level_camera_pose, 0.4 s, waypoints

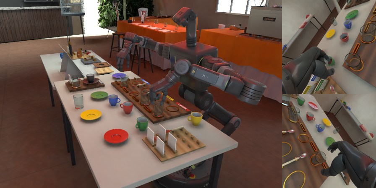R -112 468 1505, 0 100 0, -54 0 -84, 72, tips 15 3 124, 24 90 125, 6 90 125, -10 40 66, -21 39 59. L 86 486 996, -3 100 0, 100 3 -7, 15, tips 15 -26 125, 15 -68 126, 6 -44 74, -10 -40 66, -21 -39 59. Base. Camera 622, 1 40 91, 100 -1 0
R472617626500600500446500416072t500500500i500500500m500500500r500500500l500500500 L522621499497600500600503493015t500500500i500500500m500500500r500500500l500500500 B500500500

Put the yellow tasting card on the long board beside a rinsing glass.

Rm500499500r500501500l501500500 L522623474497600499597503524015r500499499
